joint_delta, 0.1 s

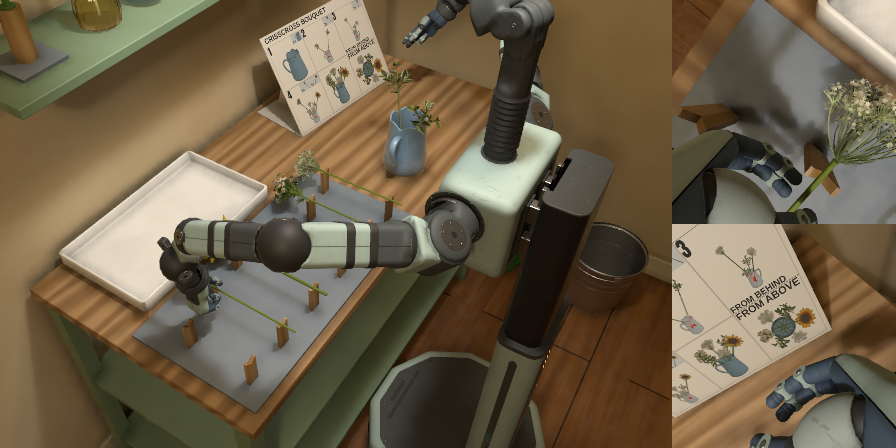R joints 131 60 26 41 47 -66 -5, 523 -540 225, 28 87 -41, 50 -49 -71, 20, tips 12 23 105, 20 56 105, 5 55 106, -9 34 56. L joints 128 51 22 78 48 -46 28, 486 382 84, 0 -82 -58, 0 -58 82, 19, tips 12 -24 104, 20 -55 105, 5 -55 105, -8 -34 55. Torso joints 745. Base. Camera -211 990 1184, 38 -59 -71, -84 -54 0

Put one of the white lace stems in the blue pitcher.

R500500500500500500500501t500500500i500500500m500500500r500500499 L497502506510496510509501t500500500i500501500m500500500r500500500 B500500500
